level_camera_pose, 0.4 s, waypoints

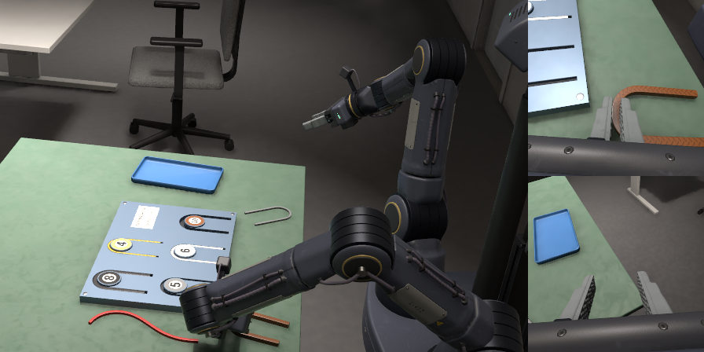R 196 823 1836, -73 58 37, 46 0 89, 50. L 19 973 1208, 25 64 73, 95 0 -32, 9. Camera 989, 4 48 88, 100 -8 0
R549706709427558537546500589050 L505743552525564573595500468009

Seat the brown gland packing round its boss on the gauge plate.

L505742552524564573595502468000
